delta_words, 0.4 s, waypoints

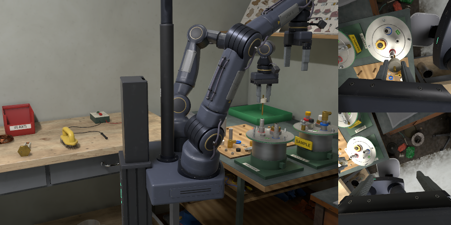R 455 160 1313, 0 100 0, 20 0 -98, 110. L 414 342 1576, 0 100 1, -98 0 -18, 30. Base. Camera 655, 0 25 97, 100 1 0

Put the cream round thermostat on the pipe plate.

R right 0 tipaway 0 L left 1 down 65 near 41 tipaway 0 close 30 B500500500
